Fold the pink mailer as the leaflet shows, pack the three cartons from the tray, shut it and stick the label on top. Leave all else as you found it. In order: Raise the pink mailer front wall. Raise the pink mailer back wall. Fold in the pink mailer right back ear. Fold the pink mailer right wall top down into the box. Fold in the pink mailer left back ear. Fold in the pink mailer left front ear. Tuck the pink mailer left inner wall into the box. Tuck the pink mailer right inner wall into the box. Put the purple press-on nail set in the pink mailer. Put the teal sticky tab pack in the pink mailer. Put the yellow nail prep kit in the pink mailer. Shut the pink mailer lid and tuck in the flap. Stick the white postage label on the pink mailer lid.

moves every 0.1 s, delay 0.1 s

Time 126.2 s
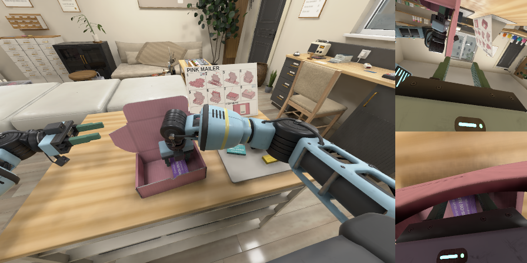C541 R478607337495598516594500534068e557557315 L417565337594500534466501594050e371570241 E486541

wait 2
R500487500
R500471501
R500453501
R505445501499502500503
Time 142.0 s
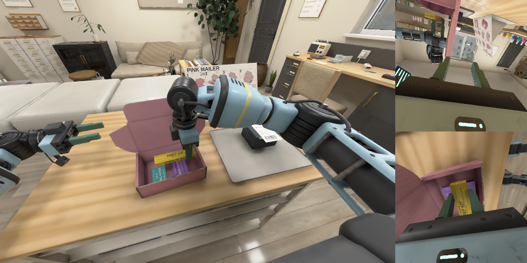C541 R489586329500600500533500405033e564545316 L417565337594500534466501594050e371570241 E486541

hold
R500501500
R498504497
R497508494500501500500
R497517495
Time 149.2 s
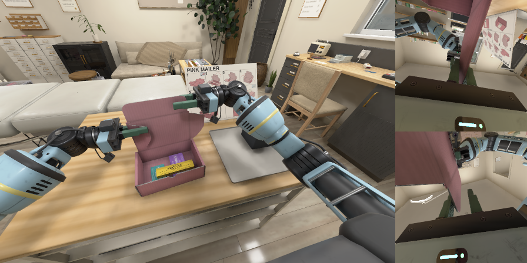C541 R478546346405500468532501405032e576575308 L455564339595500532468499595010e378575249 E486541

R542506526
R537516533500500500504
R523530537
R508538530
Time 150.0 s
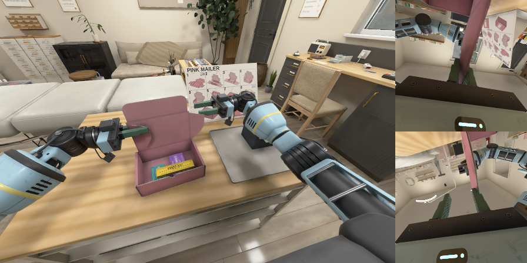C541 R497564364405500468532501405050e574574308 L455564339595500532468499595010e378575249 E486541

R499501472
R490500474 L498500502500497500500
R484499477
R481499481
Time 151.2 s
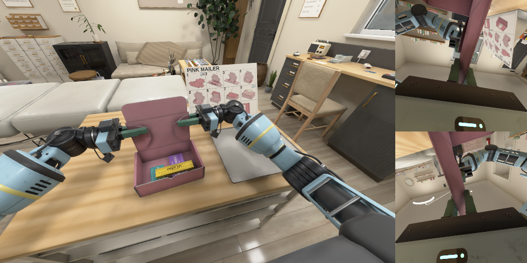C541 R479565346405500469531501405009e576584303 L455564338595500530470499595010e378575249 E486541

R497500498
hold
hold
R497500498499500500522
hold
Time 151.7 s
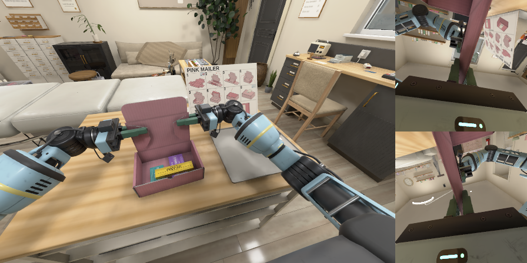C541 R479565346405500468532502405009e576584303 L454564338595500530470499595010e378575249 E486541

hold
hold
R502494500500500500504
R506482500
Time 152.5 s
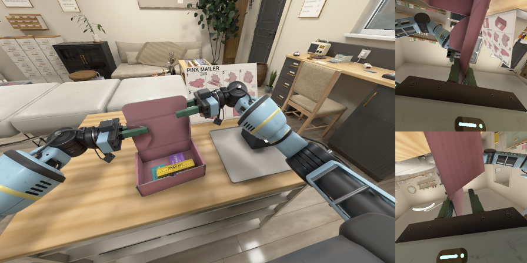C541 R478552345407520468532500405035e577574308 L455564339595500532468498595010e378575249 E486541

R475486468514499458500 L502500494507500502500
R475494461514500461500 L504501490511500504500
R481502457511500467500 L505503487514499505500
R487509453508499475500 L506504485517499506500
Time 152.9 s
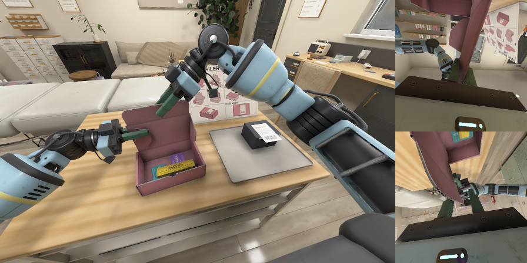C541 R469546332436574479532500405035e568544316 L456565335595500532468485594010e378576247 E486541

R492517452506502482500 L506506484519500506500
R497524455503507488500e497489499 L505507485519500506500
R499529460500515491500e500496500 L505507486518499506500
R500531468498526494500e502498500 L505507488517498505500e497509488
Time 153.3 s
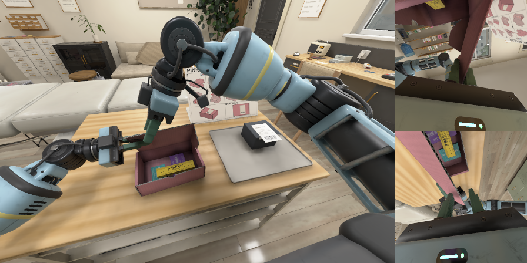C541 R466554314456589491523502403035e562533316 L459568328595501531473455585010e376580242 E486541

R500534474497535495504 L504508489516499504500e500508488
R500532480497539496500 L504507491514500503500e502507490
R501538485496541496500 L504509491514500503500
R500537491496543496500 L502508491514499503500
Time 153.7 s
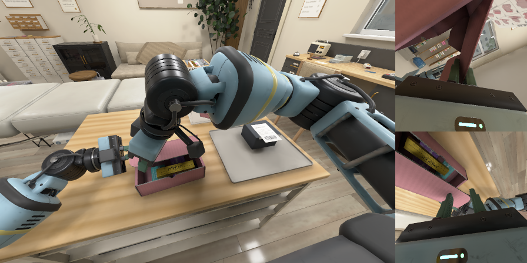C541 R466567305463592513470501405040e561530316 L461572322595501531477434572010e376584237 E486541

R500536495496545497504 L501508492514499503500
R499533503496544498500 L501509492513500503500
R498530510495541498500 L502508493512500503500
R498524512496534499500 L502508493512501503500
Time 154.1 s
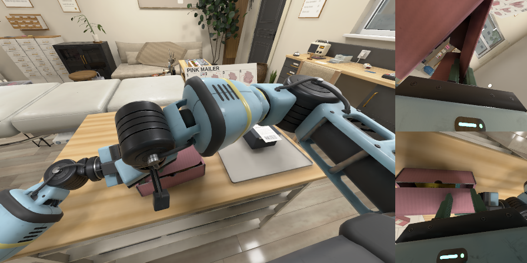C541 R466580305479593530419501442043e551531315 L462577319594501533481419556010e377588233 E486541

R499519509497524499500 L501508494511501503500
R500515504498512500500 L502508493510501503500
R500512500498504500500 L503509493510501503500
R501509496492500498500 L502509494509501503500
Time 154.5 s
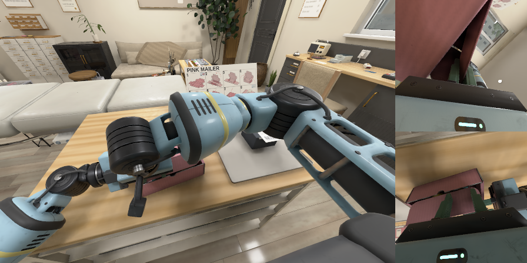C541 R466587308489594532405500468044e544535314 L462580317594500533486410541010e378592230 E486541

R502507494486500495500 L502508496507501502500
R501510497483500494500
R499514498483500495500 L501503499
R499511500489500497500
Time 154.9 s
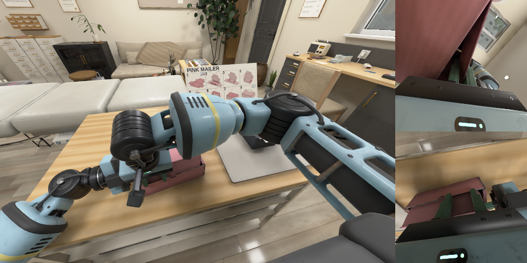C541 R466591306496599513405501468044e544539314 L463583316594500533488407534010e380594228 E486541

L501501499500501500500
hold
hold
R499501503
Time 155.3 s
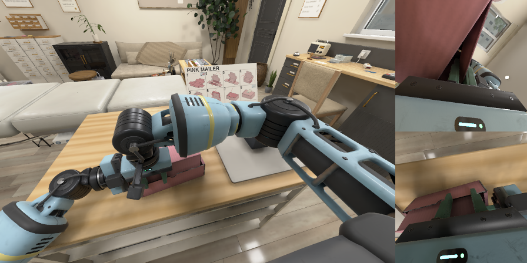C541 R466592306498600506405500468044e543541314 L463583316594500533489406533010e380594228 E486541

R498501505 L500501499500501500510
R498504505 L500502498500501500508
R499507503 L498502498
L494502497
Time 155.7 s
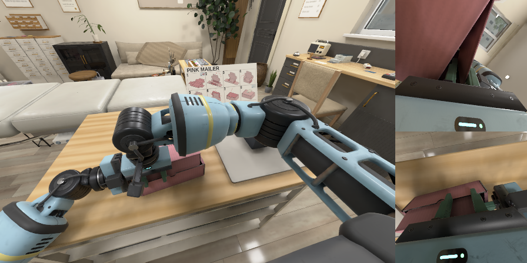C541 R466592307498600507405500468044e543541314 L463583316595500532489406533018e380594228 E486541

R500507501 L489501496
L483501495499501503500
L480501495497503507500
L482501495493507518500
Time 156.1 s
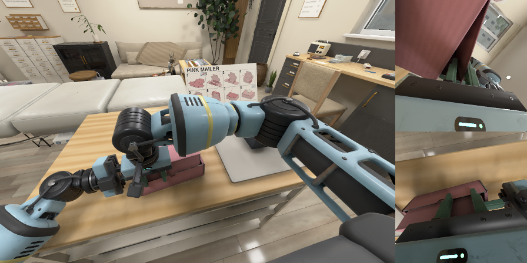C541 R466593307498600507405501468043e542541314 L459583314595502532491406534018e378593226 E486541

L486501496490512529510
R500507501 L489502497489515536500
R500505500 L491503498488515539519
R503495498 L491504498490512536500
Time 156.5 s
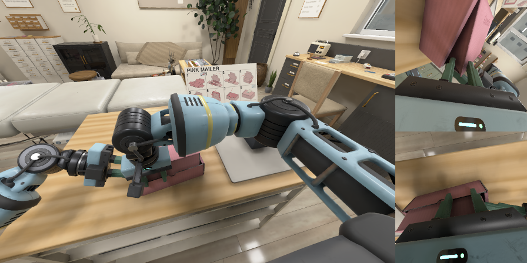C541 R466593307499600508405501468044e542541314 L452584311588547511538419544036e371577235 E486541

R508482495 L490505498492510530516e508467534
R522469494499501504500 L491506496495507520500
R537466496498501507497 L494505495499504511510
R548475508497502510500e565494504 L496507495501502505500
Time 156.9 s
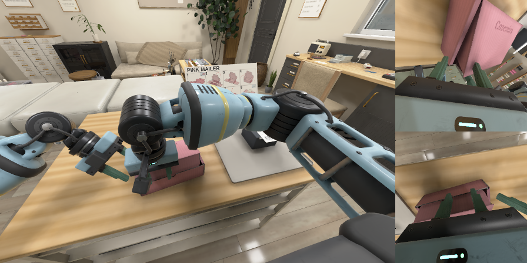C541 R473583305495600506405497469043e548538315 L448586310564577495570444544066e374563249 E486541

R553485518496503512500 L497507497502501503500
R556489523496503514500 L498509498506500502500
R555491522496502514495 L499511498510500503500
R554490522496503514500 L499514499513500505500
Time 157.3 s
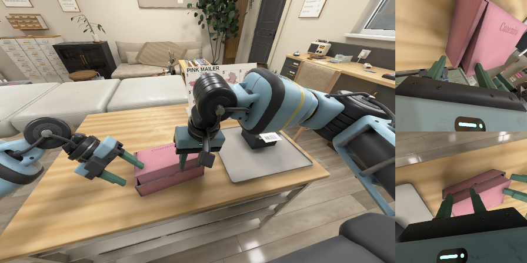C541 R496577312475597502407477473036e580539314 L447589309561579500573444540069e372563247 E486541

R554490522496503514500 L499517500515500506500
R555491523497503514500 L500517501514501505500
R555493523497503514497e557504457 L500514500510501503500
R554495523496503513500 L500508500505500502500
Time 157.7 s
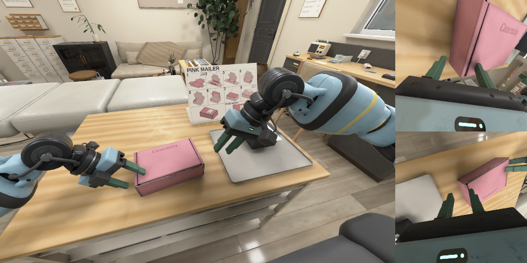C541 R519573321455589498413455478033e611545300 L447596309555582517577443528069e369565242 E486541

R554497523496503514500 L500500500
R556500524496503514500 L499487500
R557502524497503514500 L501472502500500499479
R555503523497502514500 L508459510501500497500
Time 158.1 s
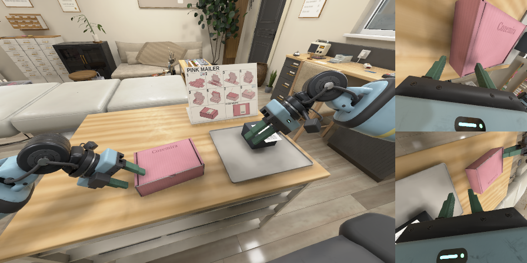C541 R543571331436577496424437485033e629546281 L447593309554582519578443526066e369565241 E486541

R555504523496503514500 L515453518501500495476
R555505523496503514500 L517461519501500495500
R556506523496503514500 L514473515501500496500
R555506522496502514500 L507487508501500497500
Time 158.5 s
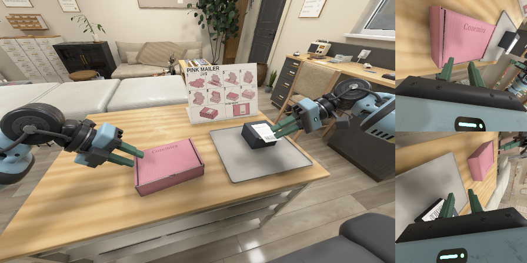C541 R568573341421561495440421492033e635546271 L453576315559578520574438525035e372560249 E486541

R553505522497502514500
R543504518497502511500e493504511
R530503513498502508500e493503512 Le499496500
R516501507499501504500
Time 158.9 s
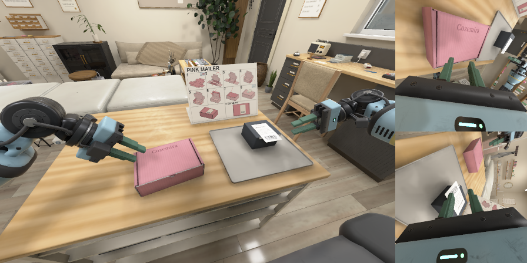C541 R589574349410544496456410498033e634548274 L454573317560577521573436525035e373559251 E486541

hold
hold
hold
R498507501500500503500
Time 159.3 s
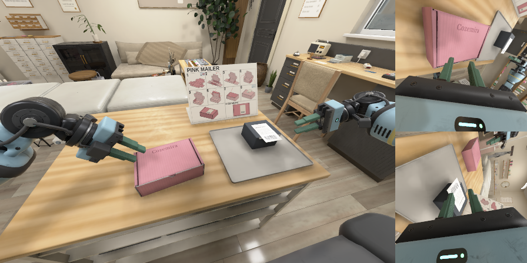C541 R591574350409542496458409498033e633549276 L454574317560577521573436525035e373558251 E486541

R496515501499500507500
R493523501499499512500
R489527502499499514500
R484524501499499510500
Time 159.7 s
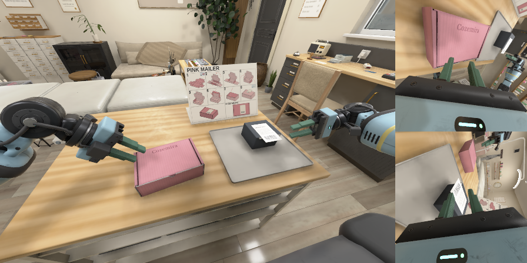C541 R589582350405530495470405498033e631553277 L454574317560577521573436525035e373558251 E486541

R481517500500500506500
R482511498
R486507498
R493503499
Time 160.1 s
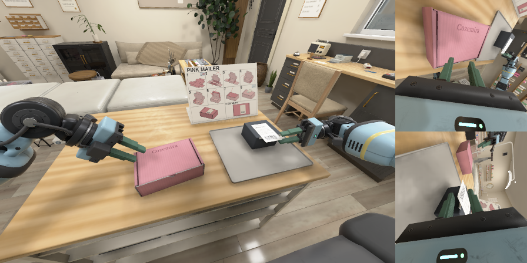C541 R582588350403522494478403498033e629558279 L454574317560577521573436525035e373558251 E486541

hold
R500500500
R500500500500500500468
hold
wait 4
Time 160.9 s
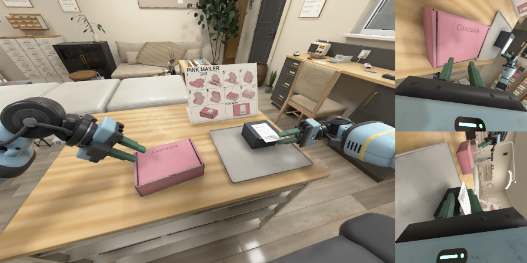C541 R580589350403522494478403499031e629558279 L454574317560577521573436525035e373558251 E486541

hold
hold
hold
hold
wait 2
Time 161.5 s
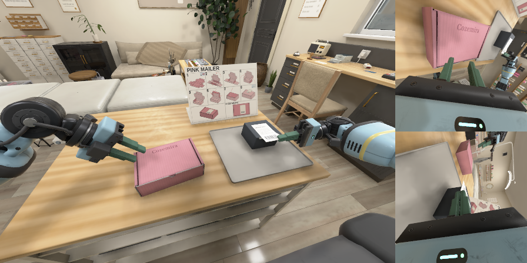C541 R580589350403522494478402498000e629558279 L454574317560577521573436525035e373558251 E486541

R500494501497500501500
R500485502494500503500
R499474502493501506500
R499468502491502507500
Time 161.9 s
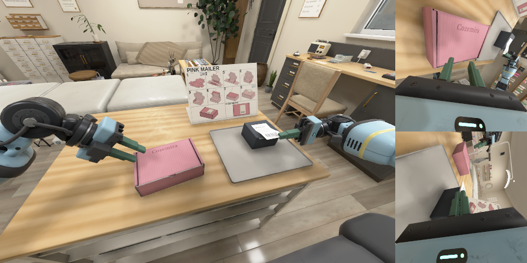C541 R580584351402519493481402504000e629558279 L454574317560577521573436525035e373558250 E486541

R496466501490501508500
R489468499491500508500
R471476494493500506500
R454485487496499504500
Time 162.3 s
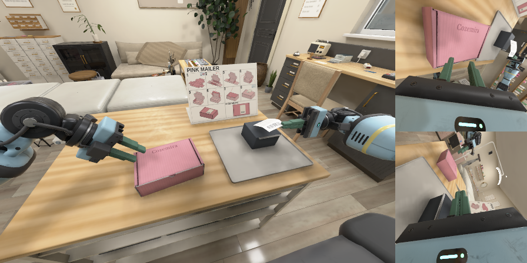C541 R576570351400507493492402517000e630556279 L454574317560577521573436525035e373558250 E486541

R445493483499498502500
R442498482500498501500e501499499
R441501481500498501500e498501503
R441501482501498500500e494505507
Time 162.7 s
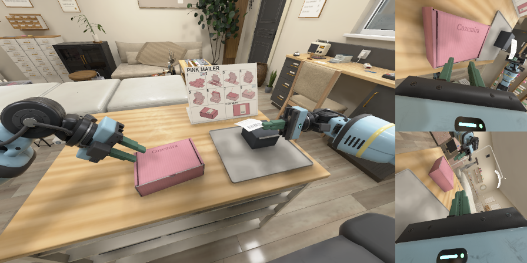C541 R553568344401503490495402520000e631555277 L454574317560577521573436525035e373558251 E486541

R441502482501498500500e491507511
R442501482501498500500
R441501481501498500500
R441501482501498501500
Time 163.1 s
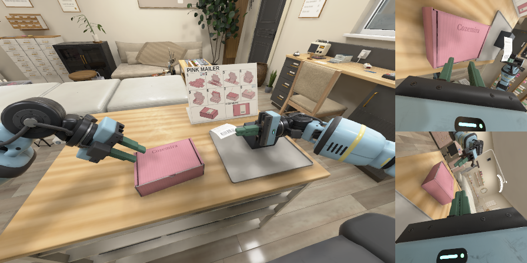C541 R527568336401504486494402519000e628558281 L454574317560577521573436525035e373558251 E486541

R441501482501498501500
R441501482501498500500
R442501482501498500500
R444501483501498500500
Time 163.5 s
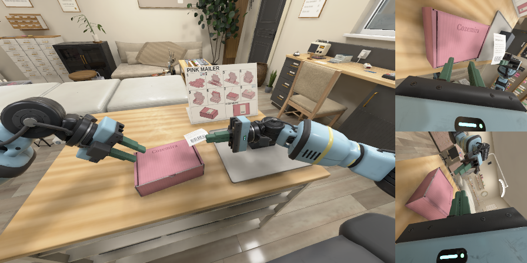C541 R501569328402503483494402517000e618564290 L454574317560577521573436525035e373558251 E486541

R454501486501498500500
R467500490e479501515
R483501495500500500500
hold
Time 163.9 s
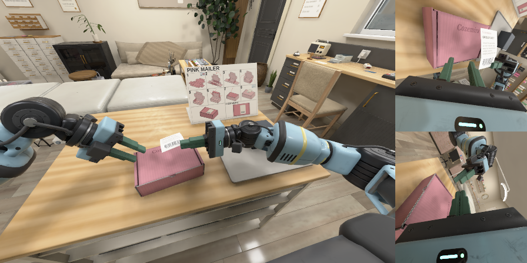C541 R483569323402503480493402516000e607567298 L454574317560577521573436525035e373558251 E486541

R500500500
hold
R500501500
R500507500500501500500
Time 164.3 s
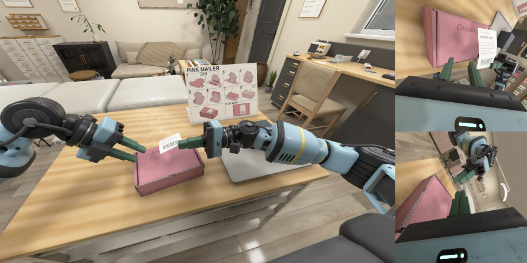C541 R483569323402503480493402516000e606567299 L454574317560577521573436525035e373558251 E486541

R500515499 L501500501500500501500
R500523497499502500500 L506501505500499507500
R500528496497503499500 L513502511499498513500
R502528495492502497500 L520504518498497520500
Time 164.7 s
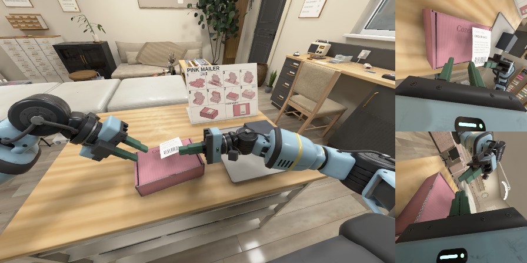C541 R483577322402503483494402518000e606570297 L456574318555581521577441526035e375557253 E486541

R502524494488500496500 L525505523498496526500
R502519495488500496500 L528504525498496530500
R502514496491500496500 L527504524498496529500
R501507498495500498500 L524510521498496526500
